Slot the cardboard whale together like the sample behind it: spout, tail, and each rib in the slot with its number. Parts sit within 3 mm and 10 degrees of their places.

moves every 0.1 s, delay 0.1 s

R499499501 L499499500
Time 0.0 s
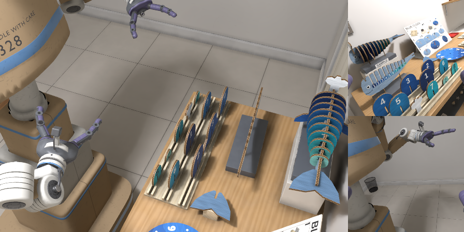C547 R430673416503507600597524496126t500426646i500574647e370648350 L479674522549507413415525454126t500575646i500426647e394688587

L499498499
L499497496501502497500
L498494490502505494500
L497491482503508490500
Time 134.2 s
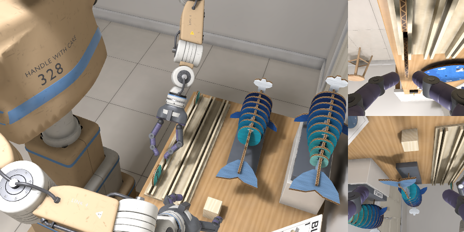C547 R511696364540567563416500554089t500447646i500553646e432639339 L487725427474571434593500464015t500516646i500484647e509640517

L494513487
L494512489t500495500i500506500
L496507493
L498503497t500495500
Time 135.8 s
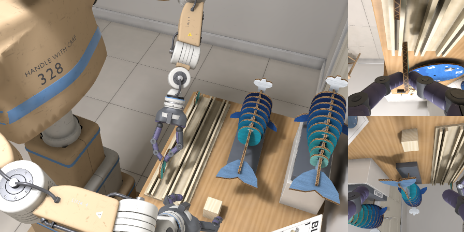C547 R511696364540567563416500554089t500447646i500553646e432639340 L491722424486571431598500481000t500509645i500492646e509639519

L519485510500482500500
L518485509500482500500
L518485509500482499500
L519486509500482499500e501491506
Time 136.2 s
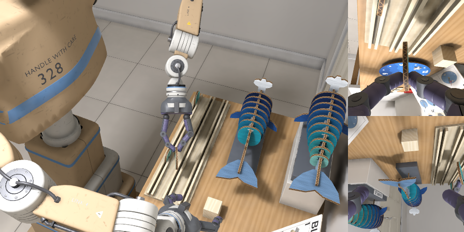C547 R511696364540567563416500554089t500447646i500553646e432639340 L500716428505571430600501508000t500509645i500492646e509636525

L519485509500482500500e501489503
L519485509500482500500e501490502
L519485509500482500500e501489499
L519485509500482500500
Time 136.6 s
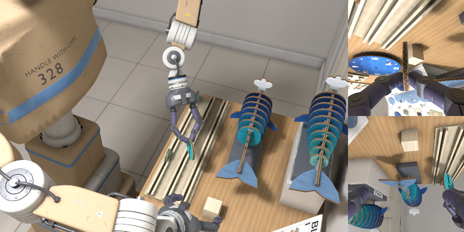C547 R511696364540567563416500554089t500447646i500553646e432639340 L509710432524571434594500534000t500509645i500492646e509632527

L519485509500482500500
L519485509500482500500
L520485508501482500500
L519485508501481500500
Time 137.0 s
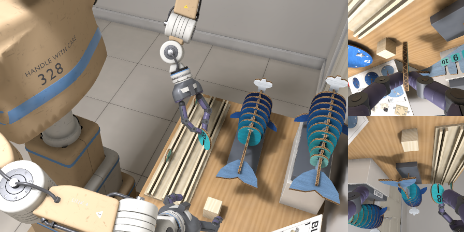C547 R511696364540567563416500554089t500447646i500553646e432639340 L518704437540571442582501558000t500509645i500492646e509626524

L519485508500481499500
L519486508500482499500
L521485508501482500500
L524487505501481500500e497487473
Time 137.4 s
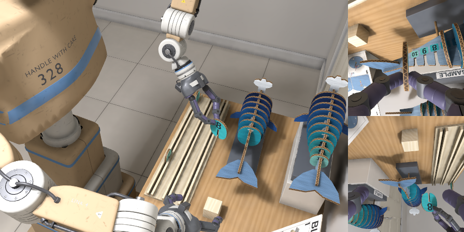C547 R511696364540567563416500554089t500447646i500553646e432639340 L528698440554571455564500577000t500509645i500492646e509621516

L527489501500481500500e496489473
L530493495500482500500
L532496491500484500500
L526497491500488500500
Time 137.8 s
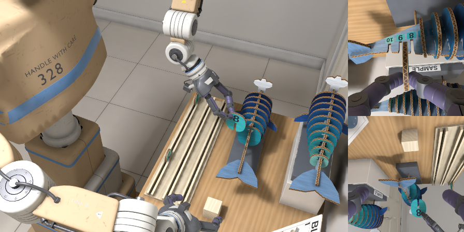C547 R511696364540567563416500554089t500447646i500553646e432639340 L540695440564571471541501591000t500509645i500492646e508618505

L517498494500492500500
L507499498500496499500
hold
hold
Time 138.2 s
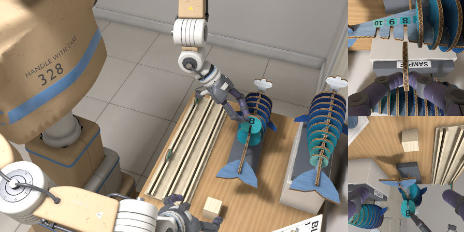C547 R511696364540567563416500554089t500447646i500553646e432639339 L547694438567571478532500595000t500509645i500492646e507619501

L499501502500501501500
L500505502500502501500
L500509502499502501500
L499513501
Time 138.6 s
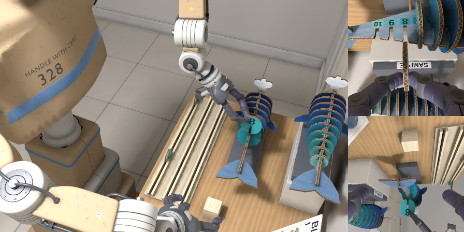C547 R511696364540567563416500554089t500447646i500553646e432639339 L548696438566572477533501594000t500509645i500492646e507621503

L499520501
L499524501
L498522501501499499500e498514491
L498518501503497499500
